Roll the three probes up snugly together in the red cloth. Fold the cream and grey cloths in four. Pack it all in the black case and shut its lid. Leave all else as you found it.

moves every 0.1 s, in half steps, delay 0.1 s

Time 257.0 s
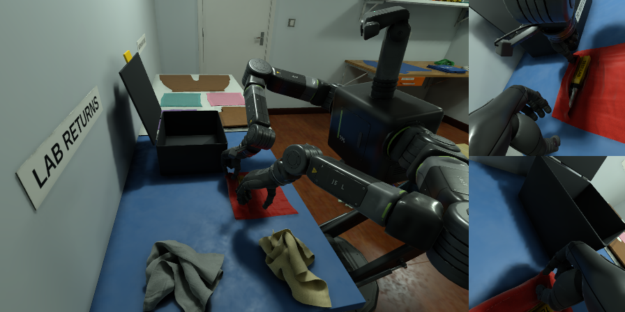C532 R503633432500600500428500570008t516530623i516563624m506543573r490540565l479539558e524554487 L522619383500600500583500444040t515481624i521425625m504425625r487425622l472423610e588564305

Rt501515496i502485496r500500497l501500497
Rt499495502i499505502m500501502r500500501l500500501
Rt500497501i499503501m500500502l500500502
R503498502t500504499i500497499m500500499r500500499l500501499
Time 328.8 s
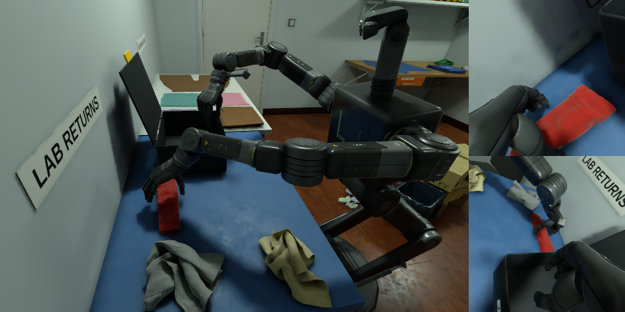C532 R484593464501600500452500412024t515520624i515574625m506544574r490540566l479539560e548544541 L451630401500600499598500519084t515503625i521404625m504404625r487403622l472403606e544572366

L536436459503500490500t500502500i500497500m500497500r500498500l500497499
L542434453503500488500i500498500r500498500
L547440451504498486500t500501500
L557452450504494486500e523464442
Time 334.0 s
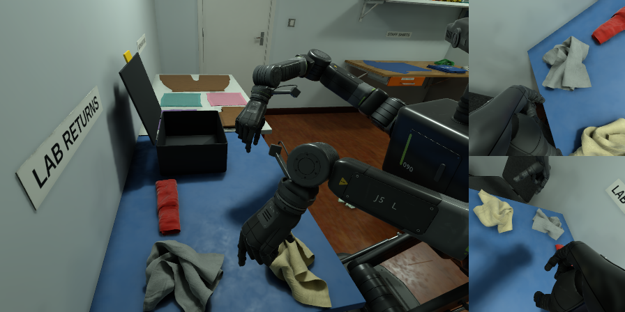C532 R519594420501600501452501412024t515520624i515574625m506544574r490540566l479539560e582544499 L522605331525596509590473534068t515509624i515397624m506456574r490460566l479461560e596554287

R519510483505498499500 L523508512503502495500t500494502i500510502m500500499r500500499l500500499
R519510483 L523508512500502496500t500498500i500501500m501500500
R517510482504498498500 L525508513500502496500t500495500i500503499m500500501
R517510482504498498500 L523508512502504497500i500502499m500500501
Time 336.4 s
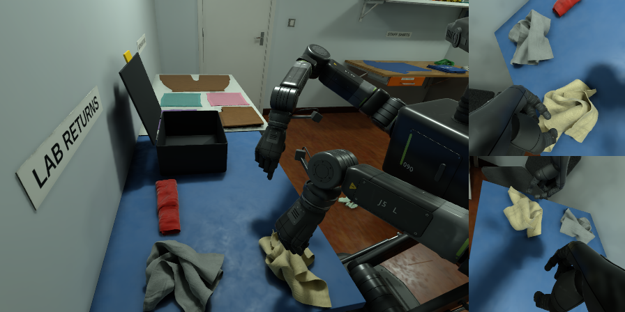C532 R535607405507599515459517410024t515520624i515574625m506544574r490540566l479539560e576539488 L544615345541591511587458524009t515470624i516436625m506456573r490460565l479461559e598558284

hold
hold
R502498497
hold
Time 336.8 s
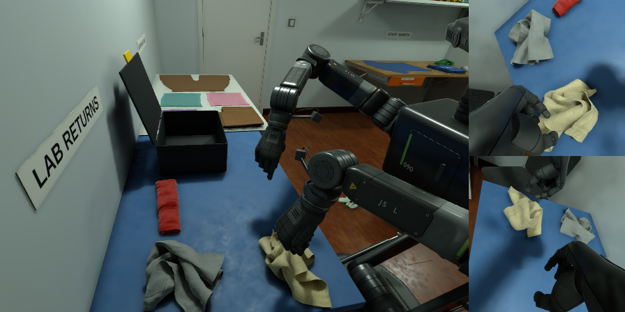C532 R535607405507599515459517410024t515520624i515574625m506544574r490540566l479539560e576539488 L544615345541591511587458524014t515473625i515433625m506456574r490460566l478461559e598558284

hold
hold
L513508505498498503500
L524516510499496506500t501499500i500501500
L532522512498496508500
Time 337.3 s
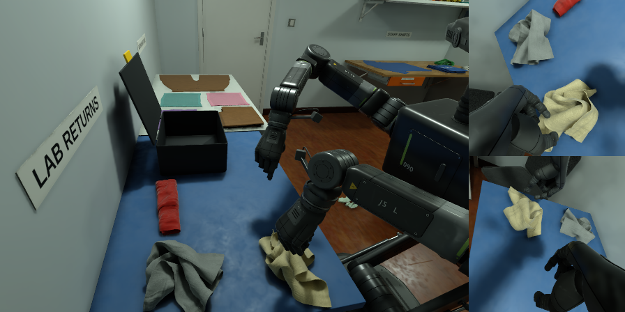C532 R535607405507599515459517410024t515520624i515574625m506544574r490540566l479539560e576539488 L545615345540591511588459525014t514474625i515433625m506456575r490460566l478461559e598558284

L531520511498494508500t500499500
L530520513498494508500
L528520512498494508500
L521520508
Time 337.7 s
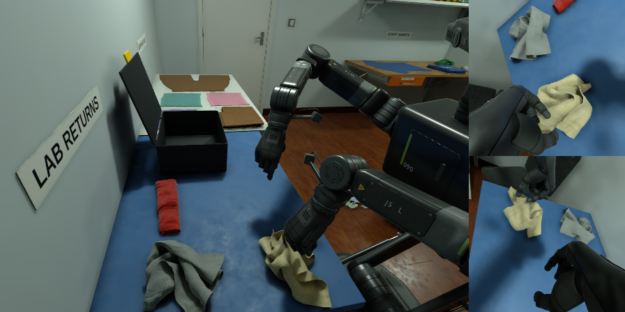C532 R535607405507599515459517410024t515520624i515574625m506544574r490540566l479539560e576539488 L550620348535593511589464529013t515473625i515434625m506456575r490460566l478461559e599559283

L511518502
L504518500
L504518500t500499500i500501500
L504516500
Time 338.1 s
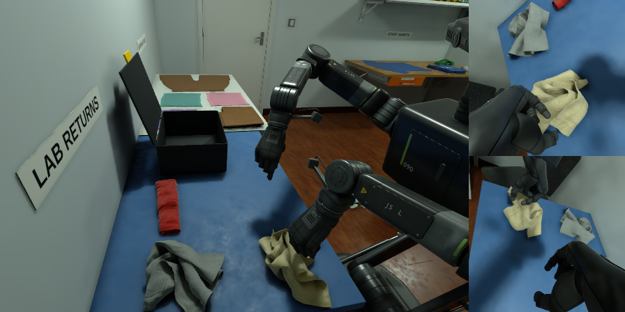C532 R535607405507599515459517410024t515520624i515574625m506544574r490540566l479539560e576539488 L552624349533594511589466530013t515473625i515434625m506456575r490460566l478461559e599560282

L503516499t500498500i500502500
L501514498t500494499i500505499m500500499
L501514498t500498500i500502500m499500500
L501512498t500496499i500504499m500500499e497504501
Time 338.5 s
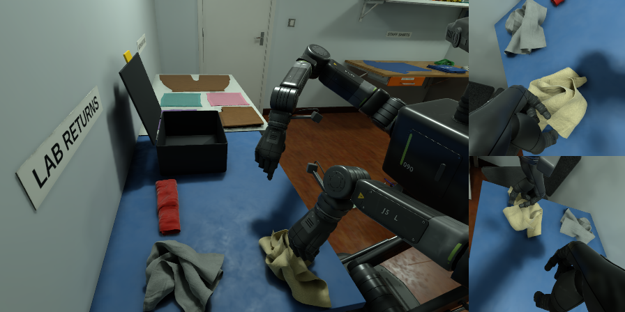C532 R535607405507599515459517410024t515520624i515574625m506544574r490540566l479539560e576539488 L553627349533594511589466530009t515470624i515436625m506456574r490460566l478461559e598562282

L503512499t501492498i501509498m500500497r500500497l501500498e497504501
L503512499t500499500i500501500m500500501r500499500l501500500e499500502
L503510499t501495499i501505499m500500499r500500499l500500499e499504502
Lt499504501i499496501m500500502r500500502l500500501
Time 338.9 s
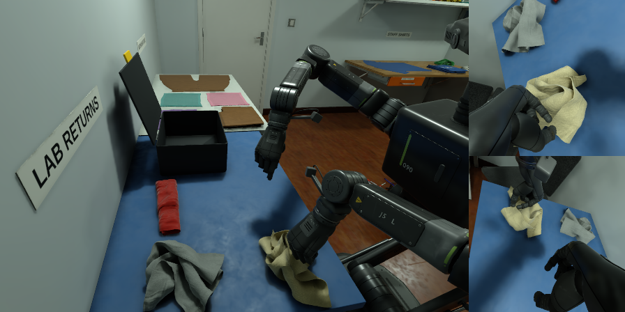C532 R535607405507599515459517410024t515520624i515574625m506544574r490540566l479539560e576539488 L552630349533594511589465530000t516464623i516443624m506457572r490460565l479461558e598563283

Lr500500501l500500501
hold
hold
hold
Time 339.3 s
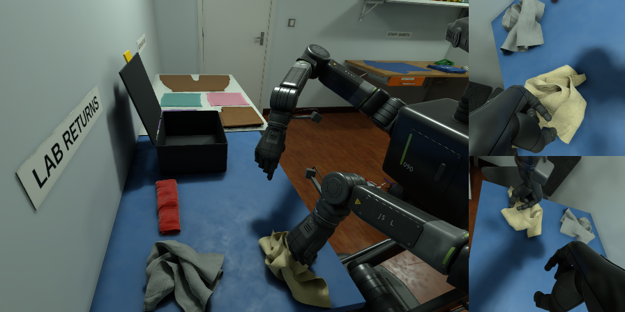C532 R535607405507599515459517410024t515520624i515574625m506544574r490540566l479539560e576539488 L552631349533594511589466530005t515467624i516439625m506456574r490460566l479461559e598563283

L497500498503500495500t500502500i500498500
L492504498503500490500
L492508498504500489500
L497510498504500489500
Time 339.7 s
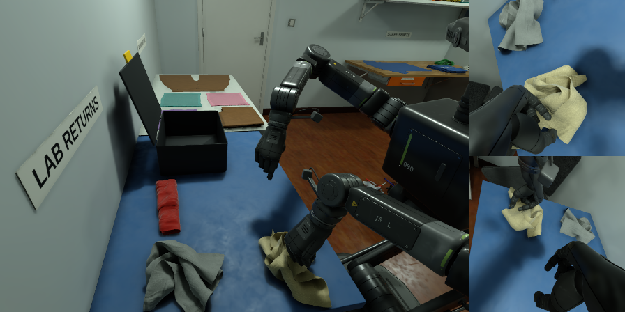C532 R535607405507599515459517410024t515520624i515574625m506544574r490540566l479539560e576539488 L552631349536593512588463530007t515469624i516438625m506456574r490460566l479461559e597564283

L498510499503500490500
L501510498503500490500t501499500
L504506500t501495499i500503499m500500499r500500499
L507504500t500498500i499500500m500500499r499500500
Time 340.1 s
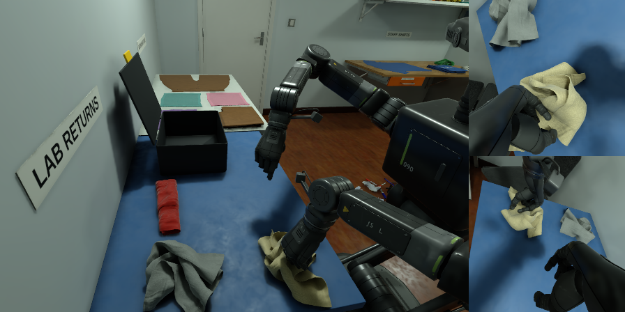C532 R535607405507599515459517410024t515520624i515574625m506544574r490540566l479539560e576539488 L551634349543589514584455529007t515469624i516438625m506456574r490460566l479461559e596566284

L509500501t500498500i500501500r499500500
L510500499t500492498i501507498m500500498r500500498l500500498
Lt500501501i500499501m500500501r501500500l501500500
Lt500498500i500501500m500500501
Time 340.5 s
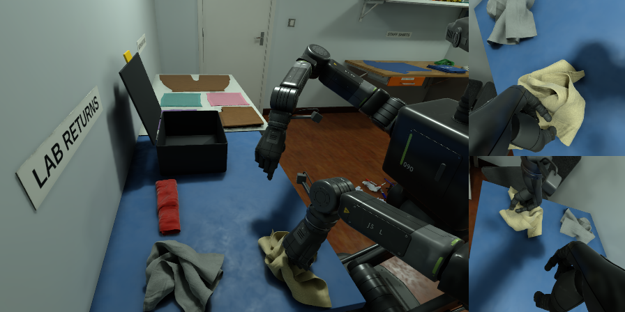C532 R535607405507599515459517410024t515520624i515574625m506544574r490540566l479539560e576539488 L553634350543589514584455529000t515463623i516443624m506456573r490460565l479461558e597566284

L503498499t500505501i499496501r500500501l500500501
hold
hold
Li500499501
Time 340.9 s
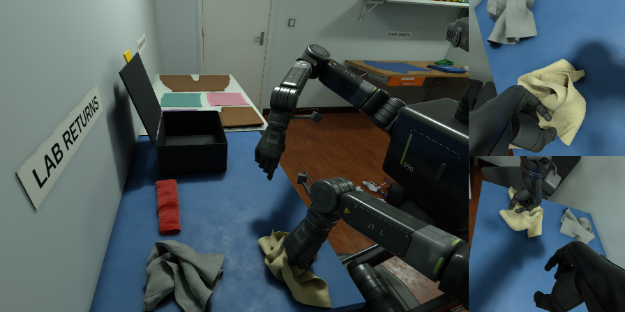C532 R535607405507599515459517410024t515520624i515574625m506544574r490540566l479539560e576539488 L553634350543589514584455529004t515467624i516439625m506456574r490460566l479461559e597566284

L501498498t500503500i500497500
L499496497i500497500
L498494499t500504500i499495500
L497494498
L497494498t500504500i500495500
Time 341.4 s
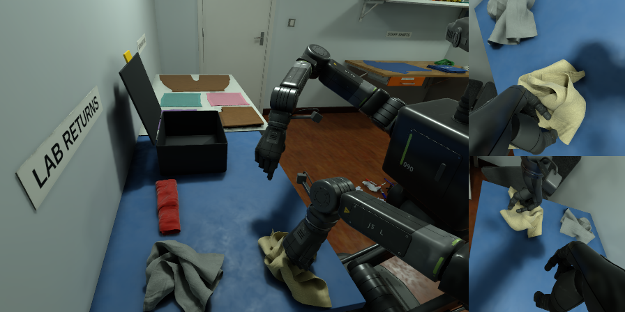C532 R535607405507599515459517410024t515520624i515574625m506544574r490540566l479539560e576539488 L552634349543589514584455529009t515470624i515436625m506456574r490460566l478461559e597566284

L498494496i500497500
L499494497t500505500i500496500
L498494499
hold
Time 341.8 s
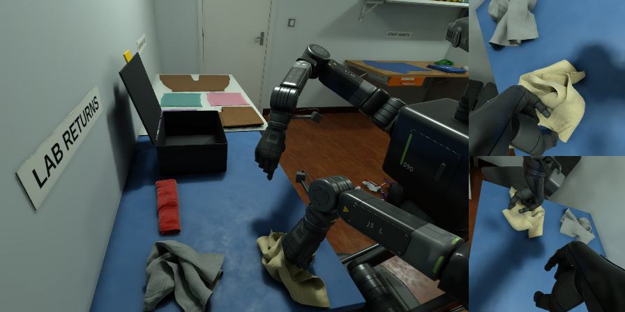C532 R535607405507599515459517410024t515520624i515574625m506544574r490540566l479539560e576539488 L551633349543589514584455529016t515475624i515432625m506456574r490460566l478461559e596566284

hold
L501498498i500499500
hold
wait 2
L505500499497496512500
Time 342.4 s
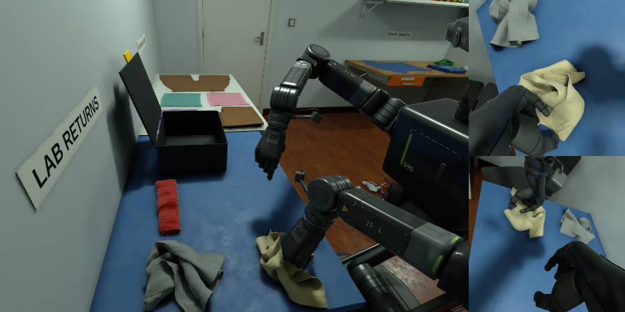C532 R535607405507599515459517410024t515520624i515574625m506544574r490540566l479539560e576539488 L551633349543589514584455529019t515477624i515429625m506456574r490460566l478461559e596566284

L507504500495494525500
L509504501495492532500
L509504501495490532500e507494492
L509504501495490532500
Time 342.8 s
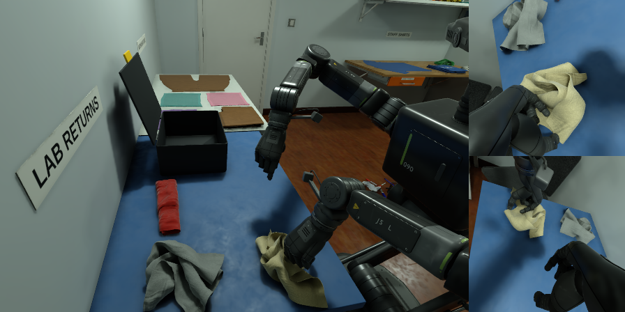C532 R535607405507599515459517410024t515520624i515574625m506544574r490540566l479539560e576539488 L551634350528595513589469533019t515477624i515429625m506456574r490460566l478461559e598566283

L511506502494490534500
L511506502494492534500
L508506502494492529500
L506502501496494519500
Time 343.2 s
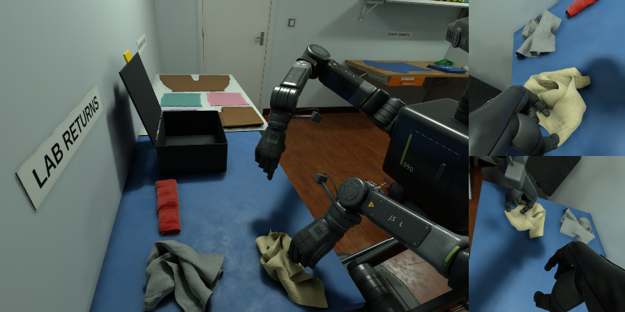C532 R535607405507599515459517410024t515520624i515574625m506544574r490540566l479539560e576539488 L552635350508599511591488539019t515477624i515429625m506456574r490460566l478461559e598566282

hold
hold
hold
L501502498
L501506498t500498500i500501500
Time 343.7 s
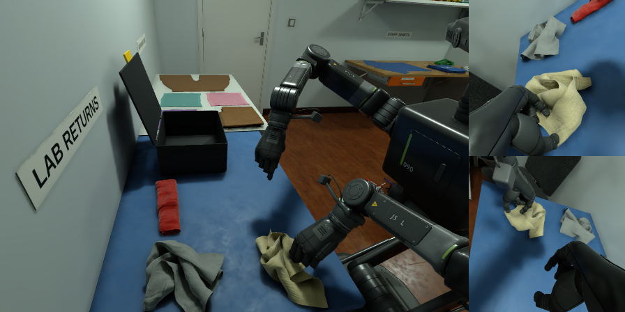C532 R535607405507599515459517410024t515520624i515574625m506544574r490540566l479539560e576539488 L552636350500600509591496542019t515477624i515429625m506456574r490460566l478461559e598567282

Lt501493499i501506499m500500499r500500499
L499502497t501486497i501514497m500500497r500500497l501500497
Lt501481495i502519495
L499498497t501484496m500500497r500500497
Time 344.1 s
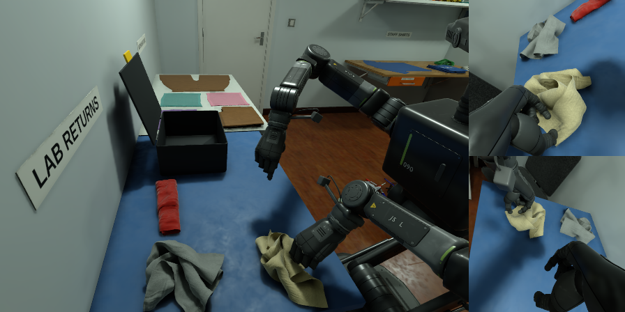C532 R535607405507599515459517410024t515520624i515574625m506544574r490540566l479539560e576539488 L552637350500600509591496542005t516467622i516439623m506456572r490460564l479461558e598568282

L499498497t501489497i501509497m500500497r500500497l501500498
L498498496t500497500i500502500m500500497r500500497l501500498
L498498496t499512504i498489504m500501504r500500502l500500502
Lt499510504i498491504m500500505r500500505l499500504
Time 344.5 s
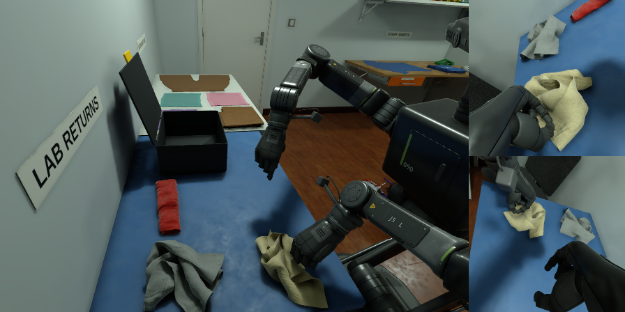C532 R535607405507599515459517410024t515520624i515574625m506544574r490540566l479539560e576539488 L551637350500600509591496542000t516459621i517446622m507456569r490460561l479461555e598568282

L499498497m500500502r500500503l500501503
L499498497m500500502r500500502l500500502
hold
hold
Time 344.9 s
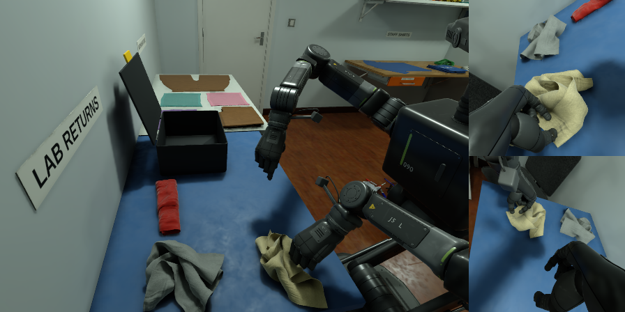C532 R535607405507599515459517410024t515520624i515574625m506544574r490540566l479539560e576539488 L550637349500600509591496542006t515468625i515438626m507457574r490460565l479461559e598568282

hold
L501500498
L503502499
L502506501
L502506501
L501506498
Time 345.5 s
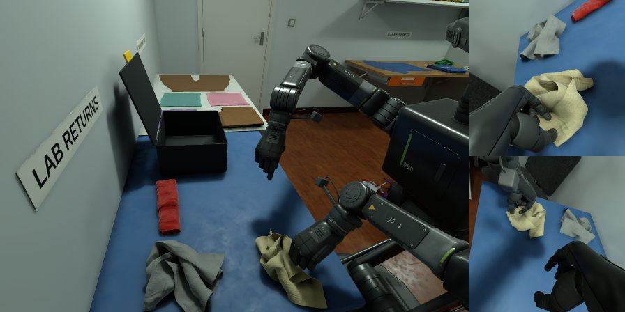C532 R535607405507599515459517410024t515520624i515574625m506544574r490540566l479539560e576539488 L550637349500600509591496542006t515469625i515438626m507457575r490460566l479461560e598568282

L503504499
L503504499i500499500
L503504499
hold
Li500498500
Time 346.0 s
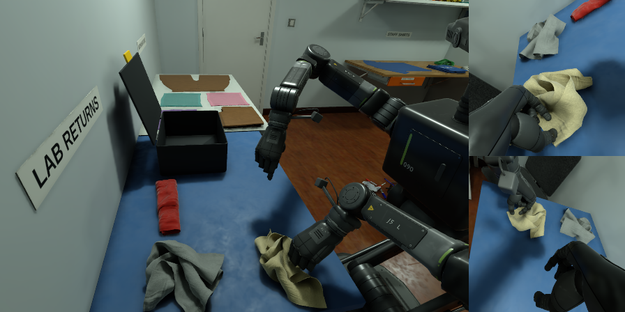C532 R535607405507599515459517410024t515520624i515574625m506544574r490540566l479539560e576539488 L550638349500600509591497542006t515469625i516439625m507457575r490460566l479461560e597569282

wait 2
Lt500500499
Li499498501
hold
Lt501499500i500499501
Lt501496499i501503499m500500499
Lt501489497i501509497m500500497r500499498l500500498
Lt501484495i502515495r500500497l501500497
Lm500500497
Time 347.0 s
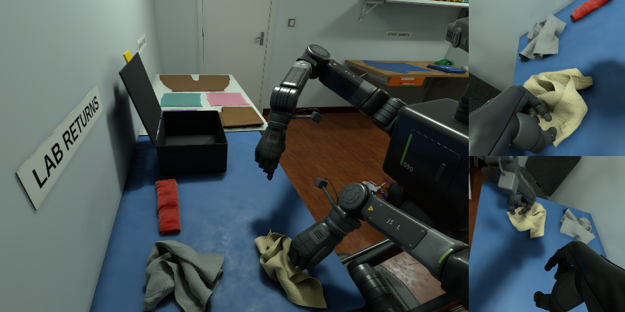C532 R535607405507599515459517410024t515520624i515574625m506544574r490540566l479539560e576539487 L550638349500600509591496542000t516465623i516442624m507457573r490460565l479461559e597569282

Lm500500497r500500497l501499497
Lt501493498i501507497m500500497r500500497
L503500499t501492498m500500497l500500498
L503502499t501493498m500500497r500500497l500500498
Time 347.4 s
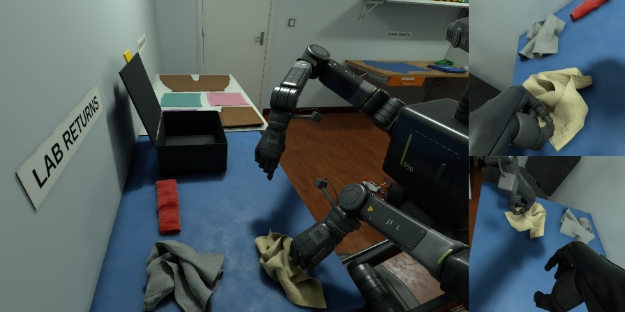C532 R535607405507599515459517410024t515520624i515574625m506544574r490540566l479539560e576539488 L550638349500600509591496542000t516458621i517448623m507457570r491460561l479460555e597569282

L503504499t501494498i501506498m500500497l500500498
Lt500497499i500503499m500500497r500499497l500499498
Lt500499500i500501500m500500497l500499498
Li500502500m500499498r499499499
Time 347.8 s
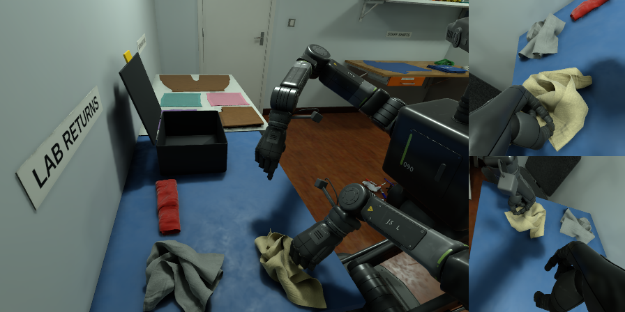C532 R536607405507599515459517410024t515520624i515574625m506544574r490540566l479539560e576539488 L550639350500600509591496542000t515458622i517447623m507456565r491460558l479460552e597569283

Lt501493498i501507498r499498500l500499499
L503502499t501490496i501509496m500499499r499498499
Li502510496
Lr500499499
hold
hold
Lm500500499
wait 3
